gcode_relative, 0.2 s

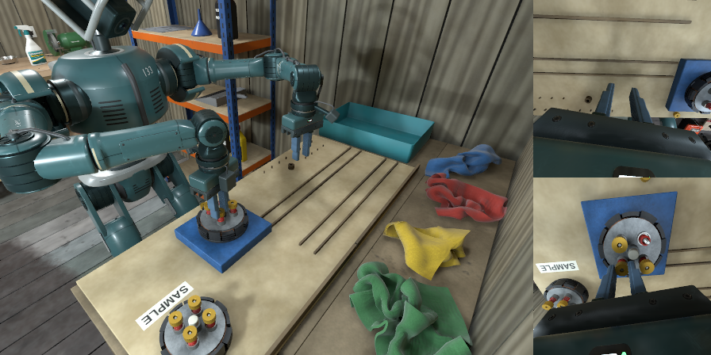R 489 -35 123, -1 0 -100, -14 99 0, 21. L 523 247 163, 1 -1 -100, -20 -98 1, 28. Base. Camera 917 -359 567, -54 63 -56, 76 65 -1

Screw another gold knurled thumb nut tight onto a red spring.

T1 G91 G1 X0.0 Y0.0 Z0.0 A-0.2 B-0.1 C-25.6 S0.5
